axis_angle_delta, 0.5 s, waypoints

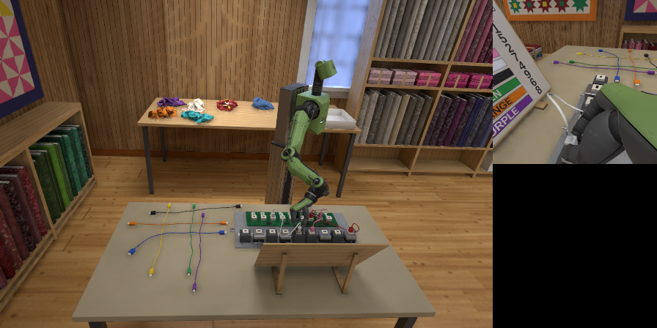R 419 -758 921, 37 -44 -82, -71 -70 6, 1, tips 17 35 124, 16 57 126, 7 45 63, -10 43 56. Base. Camera 845 -1763 1801, -53 71 -47, 78 62 6

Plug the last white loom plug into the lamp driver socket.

position: -0.1 0.3 -1.0; rotation: 0.06 0.53 0.84 1.4; gripper: 0.0; thumb: 0.1 2.4 -1.0; index: 0.5 -2.5 -1.2; ring: 0.0 0.0 0.0
base: 0.0 0.0 0.0
